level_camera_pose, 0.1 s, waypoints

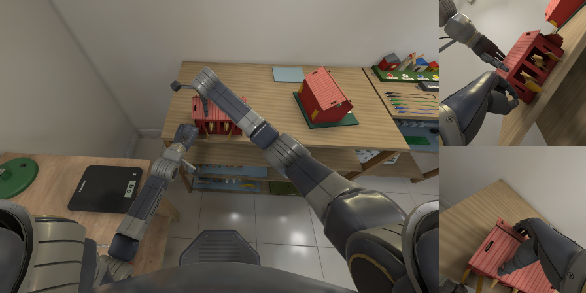R -52 533 548, 0 100 5, 2 -5 100, 96, tips 16 -9 124, 21 103 125, 4 103 125, -13 99 121, -28 96 106. L -108 603 445, 2 72 69, -44 63 -64, 0, tips 15 -40 124, 20 -50 123, 6 -35 72, -10 -40 66, -22 -39 60. Base. Head 0 58. Camera 1510, 0 85 53, 100 0 0
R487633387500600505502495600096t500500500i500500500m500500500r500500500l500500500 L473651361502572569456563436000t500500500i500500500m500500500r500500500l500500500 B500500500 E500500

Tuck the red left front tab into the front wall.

R487636387500600504502496600081t497509502i501493502m500497501r500499500l500501500 L475651362502572570451562438000t502497500i500501500l501500500
